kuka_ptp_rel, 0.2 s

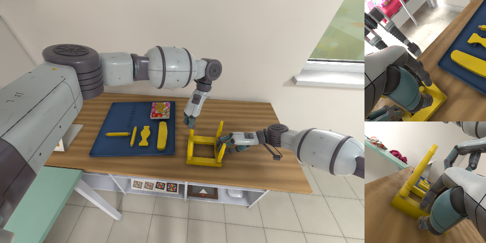R joints 80 54 -91 85 -20 51 69, 632 -153 35, 0 57 -82, -1 82 57, 19, tips 21 38 153, 30 77 154, 6 78 154. L joints 108 17 -101 76 107 -98 -139, 703 12 155, 17 -4 -98, 93 -31 17, 17, tips 21 -40 153, 34 -77 155, 9 -77 155. Torso joints 496. Base. Head 6 46. Camera 184 8 684, 69 7 -72, 10 -99 0

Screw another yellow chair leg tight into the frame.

R: PTP_REL {A1 -0.32, A2 -0.07, A3 0.01, A4 -0.25, A5 0.13, A6 0.14, A7 -0.26}
R: GRIP(15.1)
L: PTP_REL {A1 -1.45, A2 2.83, A3 1.98, A4 0.16, A5 4.38, A6 7.60, A7 21.33}
L: GRIP(17.1)
SET_torso({t1 1.5})
